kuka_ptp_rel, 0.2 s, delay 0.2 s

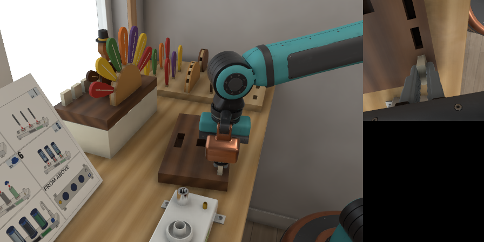R joints -26 -10 113 0 76 -74, 500 216 61, -1 0 -100, -99 -17 1, 11. Base. Camera 395 855 554, 27 -82 -51, -95 -33 3

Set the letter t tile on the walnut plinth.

PTP_REL {A1 -0.04, A2 0.04, A3 -0.05, A4 0.06, A5 0.06, A6 0.04}
GRIP(23.9)
